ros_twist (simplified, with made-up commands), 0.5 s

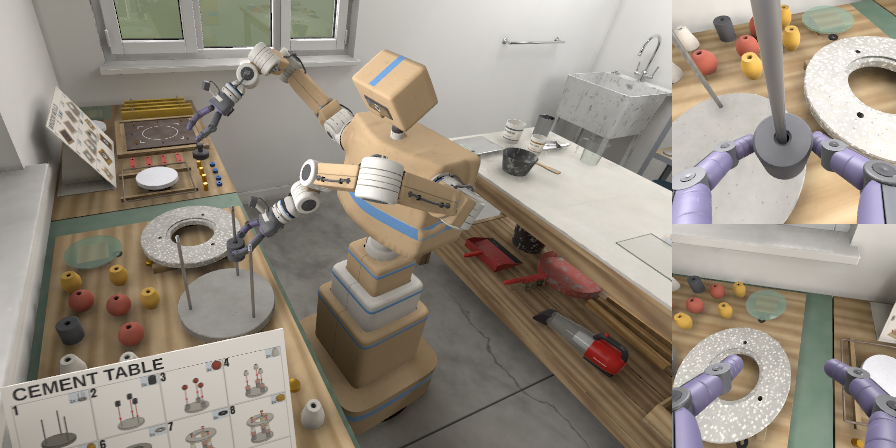R 510 -381 1107, 77 1 -64, 1 -100 0, 70, tips 0 -44 146, 0 43 146. L 526 -22 929, 71 -30 -64, -39 -92 0, 41, tips 0 28 146, 0 -29 146. Base. Camera 805 804 1634, -48 -66 -59, -84 54 8

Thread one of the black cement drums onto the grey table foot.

right_twist: {linear: {x: 0.000, y: 0.000, z: 0.000}, angular: {x: 0.00, y: 0.00, z: 0.00}}
right_gripper: {position: 0.070}
right_thumb: {thumb_x: 0.000, thumb_y: 0.000, thumb_z: 0.000}
right_index: {index_x: 0.000, index_y: 0.000, index_z: 0.000}
left_twist: {linear: {x: -0.001, y: 0.000, z: -0.118}, angular: {x: 0.00, y: 0.00, z: 0.00}}
left_gripper: {position: 0.026}
left_thumb: {thumb_x: 0.000, thumb_y: 0.000, thumb_z: 0.000}
left_index: {index_x: 0.000, index_y: 0.000, index_z: 0.000}
cmd_vel: {linear: {x: 0.000, y: 0.000}, angular: {z: 0.000}}
